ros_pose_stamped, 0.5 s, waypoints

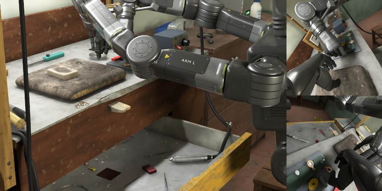R 615 -81 963, 2 -8 -100, -22 97 -9, 13, tips 17 27 106, 18 67 108, 6 43 74, -10 41 66, -21 39 60. L 653 27 1003, 0 0 -100, -20 98 0, 40, tips 15 -20 124, 21 -74 125, 4 -74 125, -12 -75 122, -28 -77 109. Base. Camera -160 1397 1458, 40 -84 -36, -90 -44 2
right_pose: {position: {x: 0.6148, y: -0.0814, z: 0.9627}, orientation: {x: -0.108, y: 0.993, z: -0.043, w: 0.004}}
right_gripper: {position: 0.0132}
right_thumb: {thumb_x: 0.0171, thumb_y: 0.0269, thumb_z: 0.1060}
right_index: {index_x: 0.0177, index_y: 0.0669, index_z: 0.1082}
right_middle: {middle_x: 0.0064, middle_y: 0.0433, middle_z: 0.0742}
right_ring: {ring_x: -0.0099, ring_y: 0.0407, ring_z: 0.0655}
right_little: {little_x: -0.0214, little_y: 0.0389, little_z: 0.0596}
left_pose: {position: {x: 0.6530, y: 0.0267, z: 1.0028}, orientation: {x: -0.100, y: 0.995, z: 0.000, w: 0.001}}
left_gripper: {position: 0.0397}
left_thumb: {thumb_x: 0.0145, thumb_y: -0.0195, thumb_z: 0.1243}
left_index: {index_x: 0.0210, index_y: -0.0743, index_z: 0.1252}
left_middle: {middle_x: 0.0041, middle_y: -0.0742, middle_z: 0.1251}
left_ring: {ring_x: -0.0124, ring_y: -0.0748, ring_z: 0.1217}
left_little: {little_x: -0.0277, little_y: -0.0769, little_z: 0.1094}
base: {forward: 0.0000, left: 0.0000, turn_left: 0.000}

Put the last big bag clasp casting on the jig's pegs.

right_pose: {position: {x: 0.6145, y: -0.0824, z: 0.9255}, orientation: {x: -0.076, y: 0.996, z: -0.046, w: 0.006}}
right_gripper: {position: 0.0138}
right_middle: {middle_x: 0.0057, middle_y: 0.0433, middle_z: 0.0742}
right_little: {little_x: -0.0212, little_y: 0.0389, little_z: 0.0597}
left_pose: {position: {x: 0.6532, y: 0.0257, z: 1.0026}, orientation: {x: -0.100, y: 0.995, z: -0.001, w: 0.001}}
left_gripper: {position: 0.0400}
left_thumb: {thumb_x: 0.0146, thumb_y: -0.0192, thumb_z: 0.1243}
left_index: {index_x: 0.0210, index_y: -0.0742, index_z: 0.1252}
left_middle: {middle_x: 0.0041, middle_y: -0.0747, middle_z: 0.1249}
left_ring: {ring_x: -0.0125, ring_y: -0.0746, ring_z: 0.1217}
left_little: {little_x: -0.0276, little_y: -0.0774, little_z: 0.1094}
